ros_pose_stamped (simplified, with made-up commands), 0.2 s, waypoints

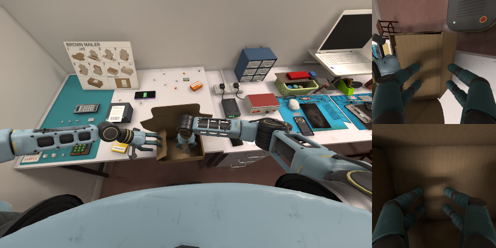R 367 -26 818, 0 0 -100, -2 100 0, 34, tips 19 -25 131, 19 25 131, -19 25 131, -19 -25 131. L 348 129 901, 2 -61 -79, -2 79 -61, 49, tips 19 32 131, 19 -33 131, -19 -32 131, -19 32 132. Base. Camera 116 -4 1485, 50 -4 -87, -8 -100 0
right_pose: {position: {x: 0.3672, y: -0.0264, z: 0.8177}, orientation: {x: -0.011, y: 1.000, z: -0.001, w: 0.001}}
right_gripper: {position: 0.0341}
right_thumb: {thumb_x: 0.0186, thumb_y: -0.0249, thumb_z: 0.1312}
right_index: {index_x: 0.0186, index_y: 0.0254, index_z: 0.1311}
right_middle: {middle_x: -0.0186, middle_y: 0.0250, middle_z: 0.1312}
right_ring: {ring_x: -0.0186, ring_y: -0.0248, ring_z: 0.1311}
left_pose: {position: {x: 0.3476, y: 0.1291, z: 0.9009}, orientation: {x: -0.013, y: 0.946, z: -0.324, w: 0.005}}
left_gripper: {position: 0.0489}
left_thumb: {thumb_x: 0.0187, thumb_y: 0.0323, thumb_z: 0.1310}
left_index: {index_x: 0.0186, index_y: -0.0328, index_z: 0.1309}
left_middle: {middle_x: -0.0186, middle_y: -0.0324, middle_z: 0.1308}
left_ring: {ring_x: -0.0186, ring_y: 0.0321, ring_z: 0.1315}
base: {forward: 0.0000, left: 0.0000, turn_left: 0.000}

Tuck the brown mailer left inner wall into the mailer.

right_pose: {position: {x: 0.3666, y: -0.0277, z: 0.8092}, orientation: {x: -0.009, y: 1.000, z: 0.000, w: 0.000}}
right_gripper: {position: 0.0385}
right_thumb: {thumb_x: 0.0186, thumb_y: -0.0244, thumb_z: 0.1310}
right_index: {index_x: 0.0186, index_y: 0.0290, index_z: 0.1321}
right_middle: {middle_x: -0.0186, middle_y: 0.0268, middle_z: 0.1321}
right_ring: {ring_x: -0.0186, ring_y: -0.0253, ring_z: 0.1313}
left_pose: {position: {x: 0.3483, y: 0.1177, z: 0.8852}, orientation: {x: -0.014, y: 0.966, z: -0.257, w: 0.002}}
left_gripper: {position: 0.0491}
left_thumb: {thumb_x: 0.0187, thumb_y: 0.0325, thumb_z: 0.1310}
left_index: {index_x: 0.0186, index_y: -0.0324, index_z: 0.1311}
left_middle: {middle_x: -0.0186, middle_y: -0.0327, middle_z: 0.1308}
left_ring: {ring_x: -0.0186, ring_y: 0.0320, ring_z: 0.1315}
